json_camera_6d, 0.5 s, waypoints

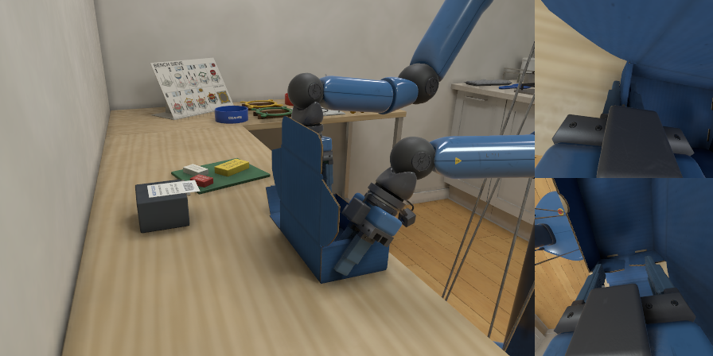R 95 33 903, 7 97 23, -95 13 -29, 73. L 130 152 723, -54 83 13, -31 -34 89, 17. Base. Camera 432, -1 -94 -35
{"right": {"position": [0.095, 0.033, 0.903], "rotation": [0.311, 0.197, -0.930, -0.948, 0.133, -0.288], "gripper": 0.073}, "left": {"position": [0.130, 0.152, 0.723], "rotation": [-0.784, -0.433, -0.444, -0.313, -0.342, 0.886], "gripper": 0.017}, "base": [0.000, 0.000, 0.000]}

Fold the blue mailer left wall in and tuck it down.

{"right": {"position": [0.096, 0.044, 0.907], "rotation": [0.309, 0.200, -0.930, -0.948, 0.148, -0.283], "gripper": 0.074}, "left": {"position": [0.128, 0.155, 0.721], "rotation": [-0.787, -0.432, -0.440, -0.312, -0.335, 0.889], "gripper": 0.013}, "base": [0.000, 0.000, 0.000]}
